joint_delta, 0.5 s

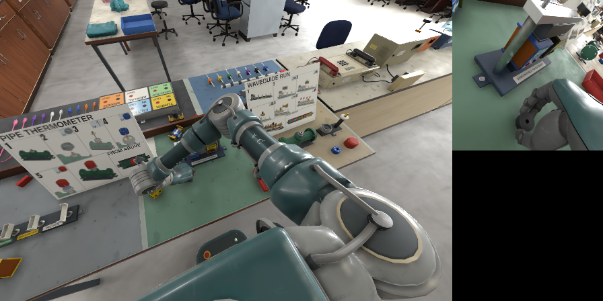R joints 75 3 -114 93 -116 103 -12, 424 33 26, 0 0 -100, 34 -94 1, 21, tips 15 29 124, 23 65 125, 6 65 125, -11 43 56, -22 42 51. Torso joints 799. Base. Head -24 57. Camera 118 -29 657, 49 -22 -84, -41 -91 0

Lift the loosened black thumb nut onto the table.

R490497491486490486496486t500502499i500500500m501499499r500500500l500500500 B500500500
